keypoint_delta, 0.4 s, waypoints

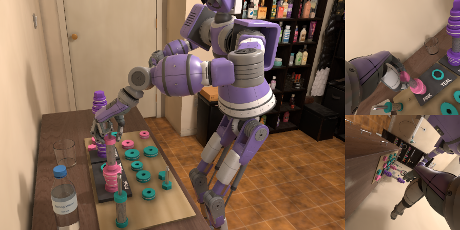R -161 474 1515, -80 15 -59, 59 0 -81, 96, tips 15 -12 123, 21 106 124, 4 106 125, -13 107 122. L -183 463 814, 1 100 0, 98 -1 18, 28, tips 15 -25 124, 24 -67 125, 6 -69 125, -10 -42 58. Base. Camera 677, 1 42 91, 100 -3 0

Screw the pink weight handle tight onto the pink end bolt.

R500500500t500500500r500500500 L499500499482500476517500523t500485496i499508498m500508497r500500499
